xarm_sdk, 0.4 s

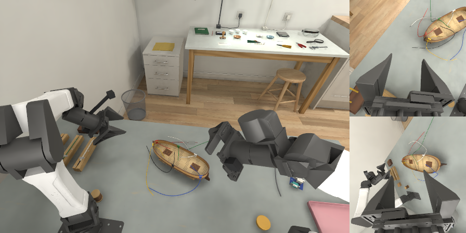R 293 -75 231, 47 59 -66, -19 -66 -73, 75. L 392 288 146, 33 -57 -76, -90 -43 -7, 75. Camera -78 11 651, 73 10 -68, 14 -99 0
right.set_servo_cartesian([293.3, -75.1, 230.6, -131.9, -11.4, -28.3])
right.set_gripper_position(850)
left.set_servo_cartesian([391.7, 287.8, 146.3, -174.5, -40.5, -68.2])
left.set_gripper_position(846)

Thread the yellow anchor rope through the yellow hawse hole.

right.set_servo_cartesian([292.2, -78.4, 228.0, -133.6, -13.0, -27.0])
left.set_servo_cartesian([391.9, 287.9, 146.2, -174.5, -40.5, -68.2])
